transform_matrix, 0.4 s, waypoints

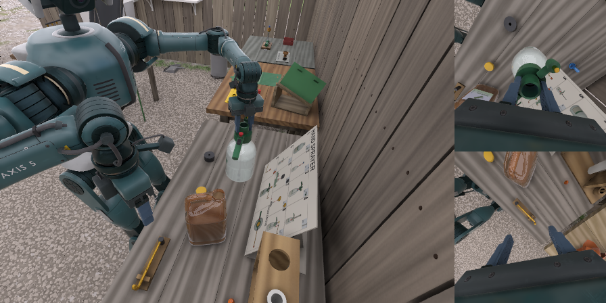R 358 -333 339, 0 1 -100, 86 -50 -1, 73. L 499 121 245, 0 0 -100, 86 51 0, 37. Base. Camera 594 -553 746, -16 72 -68, 97 25 3
right matrix: 0.503 0.864 -0.002 0.358 0.864 -0.503 0.007 -0.333 0.005 -0.006 -1.000 0.339; gripper: 0.073
left matrix: -0.510 0.860 0.001 0.499 0.860 0.510 -0.003 0.121 -0.003 -0.001 -1.000 0.245; gripper: 0.037
base: 0.000 0.000 0.000

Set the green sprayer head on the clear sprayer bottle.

right matrix: 0.503 0.864 -0.003 0.359 0.864 -0.503 0.006 -0.333 0.004 -0.006 -1.000 0.339
left matrix: -0.315 0.949 -0.003 0.496 0.949 0.315 -0.009 0.121 -0.007 -0.006 -1.000 0.238; gripper: 0.028
